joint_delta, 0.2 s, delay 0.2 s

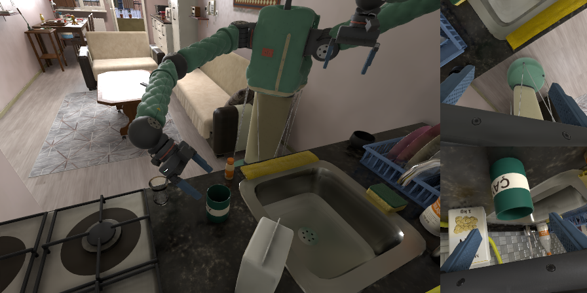R joints 80 17 -83 45 -51 73 -81, 1030 5 1051, -13 75 -64, -99 -17 0, 100. L joints -20 126 34 127 122 -77 51, 564 308 1316, 0 0 -100, 0 -100 0, 110. Torso joints 768. Camera 1418 203 1486, -76 -30 -58, -40 92 5

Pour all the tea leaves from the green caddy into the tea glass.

R496495499499498496498500 L501500500500500500500500
